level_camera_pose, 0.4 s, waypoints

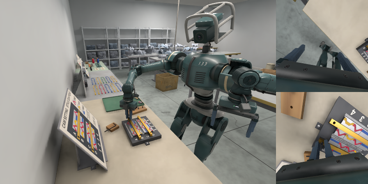R -64 515 800, 0 100 -1, 89 -1 -45, 16. L 365 342 450, 0 100 0, -80 0 60, 110. Base. Camera 574, 0 38 92, 100 0 0
R484629450500600499589499455016 L591585363500600500420500560110 B500500500

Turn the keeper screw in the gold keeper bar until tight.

R484629450500600499593499463000
